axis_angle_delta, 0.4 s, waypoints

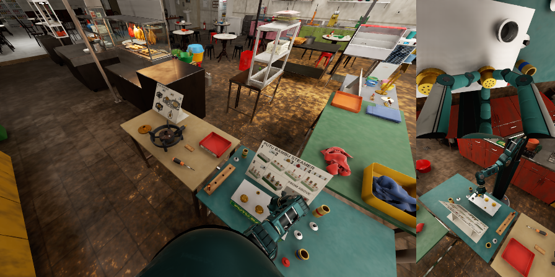R 338 -354 117, -25 -12 -96, -85 -45 28, 29, tips 0 -21 150, 21 12 152, -20 12 152. Base. Camera 111 4 971, 69 4 -72, 6 -100 0

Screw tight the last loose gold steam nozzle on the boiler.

position: -0.1 -0.7 -0.1; rotation: -0.01 0.00 -1.00 55.2; gripper: 1.4; thumb: 0.0 0.3 -0.1; index: -1.2 -0.6 -0.5; middle: 1.0 -0.6 -0.5
base: 0.0 0.0 0.0
